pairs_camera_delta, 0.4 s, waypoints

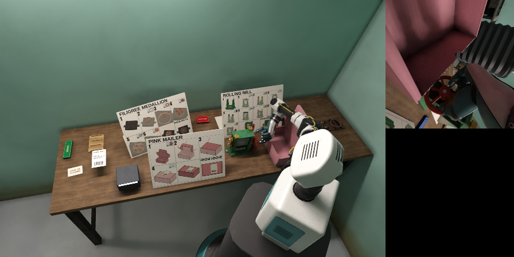R 398 53 1559, -86 36 36, 21 90 -39, 28, tips 15 17 124, 15 76 125, 6 43 72, -10 40 62, -22 39 56. Base. Camera 1319, 3 -63 -77

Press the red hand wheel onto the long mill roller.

position x=-2 y=-81 z=-28 rotation rx=-0.1 ry=+0.2 rz=-0.2 grip=-1 thumb thumb_x=+0 thumb_y=+0 thumb_z=+0 index index_x=+0 index_y=-1 index_z=+0 middle middle_x=+0 middle_y=+1 middle_z=+2 ring ring_x=+0 ring_y=+0 ring_z=+4 little little_x=+1 little_y=-1 little_z=+4 | base forward=+0 left=+0 turn_left=+0.0
